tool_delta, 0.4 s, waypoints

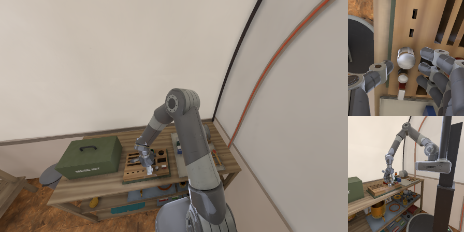R -183 841 417, 0 100 3, -26 -3 96, 47, tips 0 -36 176, 30 34 178, 0 34 178, -30 33 178. Base. Camera 959, 0 64 77, 100 0 0

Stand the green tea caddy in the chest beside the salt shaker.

R453535448501500474514t500493500i500507500m500506500r500507500 B500500501
